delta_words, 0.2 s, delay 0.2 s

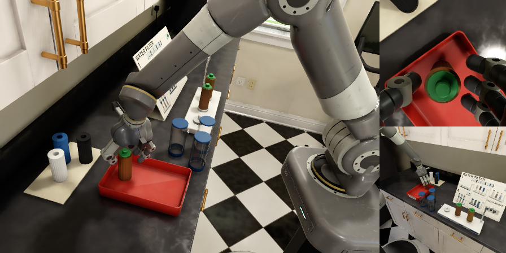R -116 626 643, -17 96 20, 77 0 63, 56, tips 0 -41 176, 30 38 178, 0 39 178, -30 38 178. Camera 1640, 8 60 79, 99 -14 0

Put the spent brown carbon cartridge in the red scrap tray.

R right 1 up 42 away 2 open 1t500500500i500500500m500500500r500500500
